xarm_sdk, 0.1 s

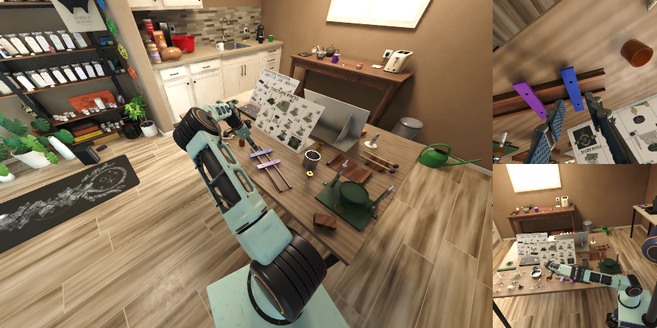R 646 -244 897, 0 -50 -86, 100 -2 1, 39. Base. Camera -6 101 1493, 64 -29 -71, -42 -91 0
arm.set_servo_cartesian([646.3, -243.8, 897.4, 179.7, 30.2, 88.9])
arm.set_gripper_position(241)
base.move(0.0, 0.0, 0.0)

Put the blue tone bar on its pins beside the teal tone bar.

arm.set_servo_cartesian([645.4, -252.9, 885.2, 180.0, 30.2, 88.8])
base.move(-0.2, 0.0, 0.0)
